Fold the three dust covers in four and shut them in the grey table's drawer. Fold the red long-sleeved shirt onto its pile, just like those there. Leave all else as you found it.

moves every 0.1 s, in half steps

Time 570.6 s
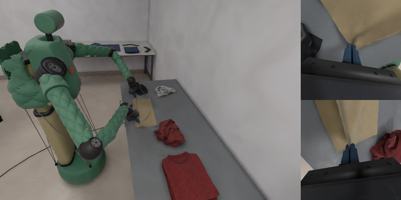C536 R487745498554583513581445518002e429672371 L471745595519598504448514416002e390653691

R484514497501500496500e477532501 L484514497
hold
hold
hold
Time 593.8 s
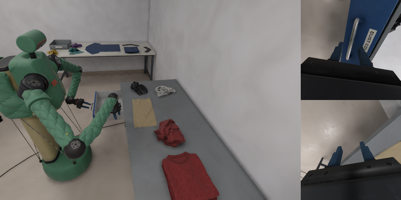C536 R438743511510599503536494593051e399697389 L339784596585548520547413511044e274722704

hold
R499494499 L499494499
R499482499e502488504 L499484499e508484500
R499468499e502470504 L499468501e508466500
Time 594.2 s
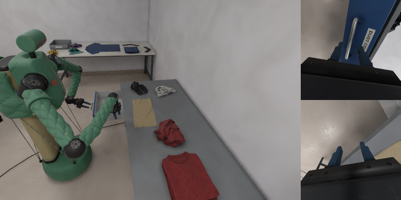C536 R438740511510599503536494593051e399696389 L339782596585548520547412511044e274722704

R499452499e502458504 L499454501e507452501
R497446500e504456504 L497446500e501454501
R497446500e504456504 L499446499e501454501
R499450499e503458505 L499450499e501456501
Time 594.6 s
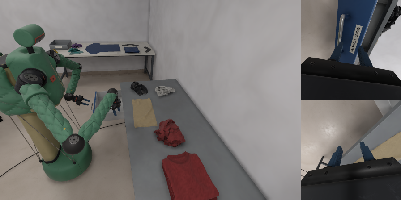C536 R438730511510599503536494593051e399686389 L339772596585548520547412511044e274712704

R499456499e502462504 L499456499e503458500
R499454499e502460504 L499456499e503458500
R499454499e502460504 L499456499e504456501
R499454499e502458504 L499454499e504454501
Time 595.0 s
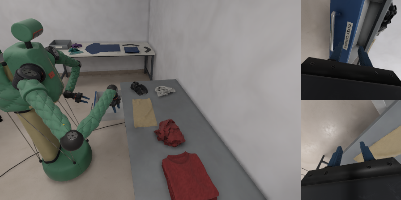C536 R438721511510599503536494593051e399678389 L339763596585548520547412511044e274703704

R497454500e503458505 L499454499e504454501
R497456500e503458505 L497456500e503456500
R499466499e502464504 L497466500e504460498
R499480499e500478503 L499482499e504474498
